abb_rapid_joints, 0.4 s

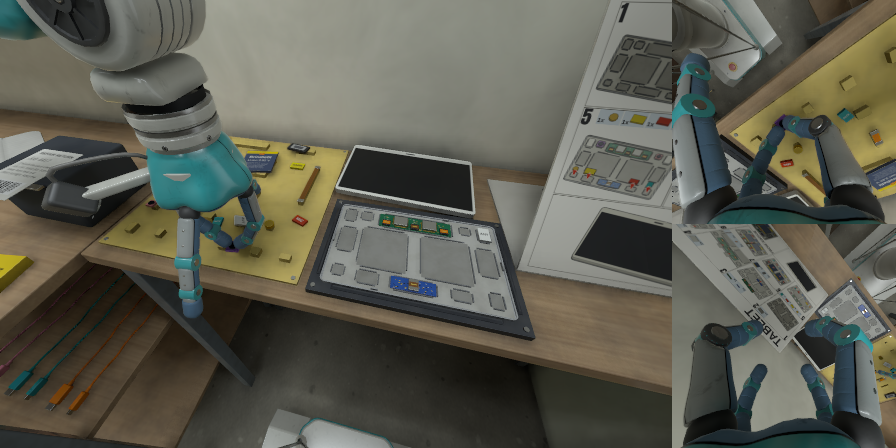R joints 117 52 -84 98 110 -102 -23, 441 -181 382, 10 -26 -96, 1 97 -26, 60, tips 0 -37 123, 36 0 123, 0 36 123, -36 0 123. L joints 57 51 -76 127 64 -84 5, 315 180 35, 0 0 -100, -13 99 0, 3, tips 0 8 122, 87 0 116, 0 -8 122, -88 0 115. Torso joints 428. Base. Head 13 46. Camera 155 18 258, 68 16 -72, 22 -97 0
T_ROB_R: MoveAbsJ [117.2,52.4,-84.5,97.7,109.6,-102.2,-22.6], vmax, fine, tool0;
T_ROB_R: g_MoveTo 59.9;
T_ROB_R: Set_thumb [0.0,-36.8,123.0];
T_ROB_R: Set_index [36.4,0.0,122.7];
T_ROB_R: Set_middle [0.0,36.4,122.7];
T_ROB_R: Set_ring [-36.4,0.0,122.7];
T_ROB_L: MoveAbsJ [57.2,50.6,-76.0,126.6,64.2,-84.3,4.9], vmax, fine, tool0;
T_ROB_L: g_MoveTo 2.6;
T_ROB_L: Set_thumb [0.0,7.6,122.2];
T_ROB_L: Set_index [86.7,0.0,115.6];
T_ROB_L: Set_middle [0.0,-8.3,122.3];
T_ROB_L: Set_ring [-87.8,0.0,114.8];
Set_torso [428.5];
Set_base [0.0,0.0,0.0];
Set_head [13.0,45.7];

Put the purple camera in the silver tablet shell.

T_ROB_R: g_MoveTo 59.7;
T_ROB_R: Set_thumb [0.0,-36.4,122.6];
T_ROB_R: Set_index [36.8,0.0,122.8];
T_ROB_R: Set_middle [0.0,36.8,122.8];
T_ROB_R: Set_ring [-36.8,0.0,122.8];
T_ROB_L: MoveAbsJ [63.7,37.7,-74.9,111.9,68.4,-86.2,-0.5], vmax, fine, tool0;
T_ROB_L: g_MoveTo 0.3;
T_ROB_L: Set_thumb [0.0,5.0,121.0];
T_ROB_L: Set_index [86.3,0.0,115.8];
T_ROB_L: Set_middle [0.0,-4.5,120.5];
T_ROB_L: Set_ring [-87.3,0.0,115.2];
Set_head [12.8,45.6];
